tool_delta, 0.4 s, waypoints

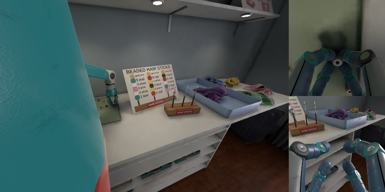R 223 260 13, 44 0 90, 64 70 -31, 30, tips 0 -22 123, 22 0 123, 0 21 123, -22 0 123. L -234 388 615, -1 100 1, 51 0 86, 13, tips 0 14 123, 12 0 124, 0 -13 124, -14 0 124. Base. Head 58 28. Camera 407, 0 47 88, 100 0 0

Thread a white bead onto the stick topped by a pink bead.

R500500500500500500499t500500500i500500500m500500500r500500500 L500500496500500500487t500496497i492500496m500507496r507500496 B500500500
